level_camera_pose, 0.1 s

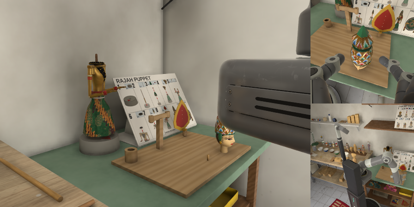R 291 200 794, -76 53 38, 45 0 89, 80, tips 0 -53 176, 30 124 157, 0 50 178, -30 124 157. Base. Camera 347, 0 19 98, 100 0 0
R573550448424553538545500589080t500500500i500500500m500500500r500500500 B500500500

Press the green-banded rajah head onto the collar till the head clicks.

R568553451424553538545500589080r500501500
